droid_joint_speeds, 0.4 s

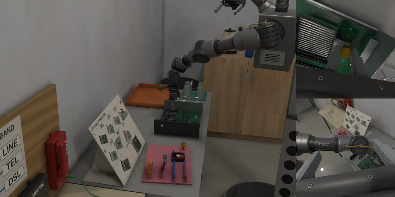R joints 123 30 -67 142 -51 -2 -27, 332 25 668, 26 83 -50, 95 -30 -1, 110. L joints 72 -13 -137 30 -50 24 -9, 607 64 60, 0 0 -100, 38 -93 0, 23. Torso joints 860. Base. Camera -127 1975 893, 40 -85 -35, -90 -43 1

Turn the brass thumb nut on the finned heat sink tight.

[0.00, 0.00, 0.00, 0.00, 0.00, 0.00, 0.00, 0.00, -0.01, 0.00, 0.03, -0.02, -0.01, -0.01, -2.28, 1.00, -0.001, 0.000, 0.000, 0.000]
